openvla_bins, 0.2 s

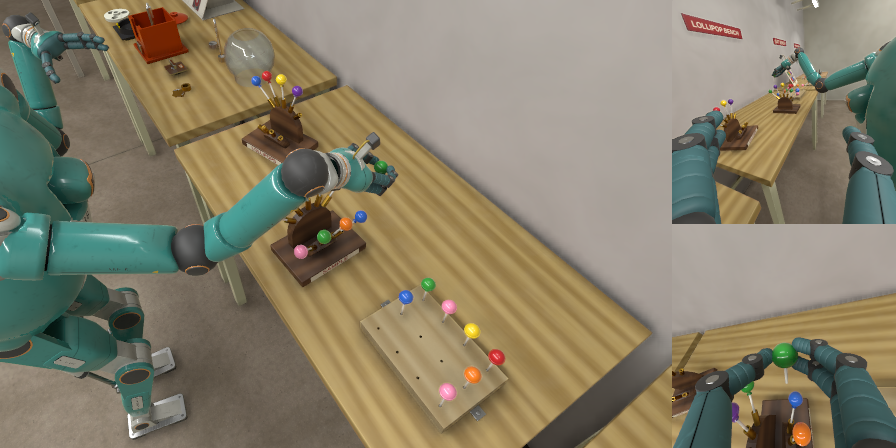R 85 -109 872, 56 -14 82, 60 74 -29, 18, tips 0 -19 145, 12 17 147, -12 15 146. L -642 -408 1118, 84 45 -30, -54 74 -40, 126, tips 0 75 145, 12 -74 147, -12 -74 147. Base. Camera 1690, 0 -66 -76

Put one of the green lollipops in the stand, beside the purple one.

123 96 149 137 119 130 6 128 129 127 128 127 127 128 127 127 128 128 128 128 128 128 255 128 128 128 128 128 128 128 128 128 128 128 128
